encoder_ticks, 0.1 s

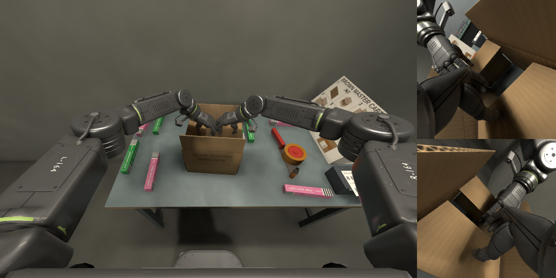R joints 81 32 -99 75 110 -40 -52, 599 -78 201, 15 0 -99, 19 98 3, 47, tips 12 5 104, 18 67 106, 2 63 105, -11 69 102, -24 72 92. L joints 79 13 -98 49 123 -56 -80, 609 9 182, 13 -1 -99, 16 99 1, 48, tips 11 -6 104, 18 -70 106, 5 -63 105, -11 -64 103, -23 -73 92. Torso joints 802. Base. Head 0 50. Camera 131 0 707, 64 0 -77, 0 -100 0
2971,2414,920,2900,3302,1589,1460,47,12,5,104,18,67,106,2,63,105,-11,69,102,-24,72,92,2943,2195,937,2605,3450,1412,1137,48,11,-6,104,18,-70,106,5,-63,105,-11,-64,103,-23,-73,92,802,0,0,2048,2047,2616

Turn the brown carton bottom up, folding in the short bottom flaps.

2928,2390,915,2856,3295,1594,1424,56,13,6,104,17,75,105,5,78,105,-10,73,102,-23,72,92,2952,2187,942,2608,3454,1409,1142,54,13,-7,104,18,-70,105,3,-77,104,-11,-74,102,-23,-72,92,801,0,0,2048,2047,2616
